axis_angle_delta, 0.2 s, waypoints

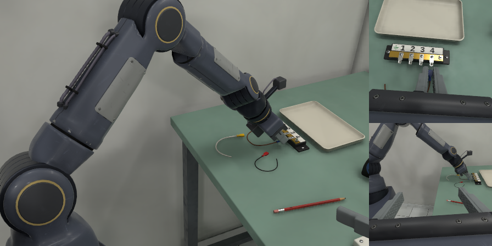R 455 -115 244, -7 97 -24, 100 6 -5, 110. L 687 266 31, 62 -10 -78, -16 -99 0, 9. Camera 20 -313 641, 44 71 -55, 84 -54 -1

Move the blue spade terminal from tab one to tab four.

right position: 0.0 0.0 0.0; rotation: -0.29 -0.94 -0.19 0.1
left position: 0.3 -0.2 0.1; rotation: -0.57 0.00 -0.82 0.1; gripper: 0.0
